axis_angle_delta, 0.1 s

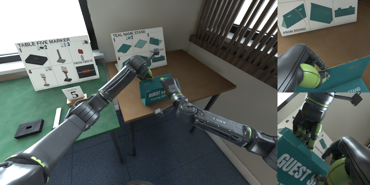R 597 -60 118, 76 17 -62, 55 33 77, 25, tips 14 18 124, 15 72 125, 7 44 69, -10 41 61, -22 40 56. L 658 -1 108, 15 -56 -81, -86 -48 18, 0, tips 16 -42 123, 17 -53 124, 7 -45 62, -10 -43 56, -22 -42 50. Base. Camera 104 9 535, 71 9 -70, 13 -99 0

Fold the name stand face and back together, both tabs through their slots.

right position: 0.7 0.4 -0.4; rotation: 0.48 -0.88 0.00 9.6; gripper: 2.7; thumb: 0.2 -0.2 0.0; index: 0.0 -0.2 0.0; middle: 0.0 0.0 0.4; ring: 0.0 -0.1 0.4; little: 0.0 0.0 0.2
left position: 0.0 0.0 -0.3; rotation: 0.16 0.78 0.60 0.2; thumb: 0.4 -2.6 -1.3; index: 0.5 2.2 -1.1; middle: 0.0 0.0 0.0; ring: 0.0 0.0 0.0; little: 0.1 0.0 0.0
base: 0.0 0.0 0.0
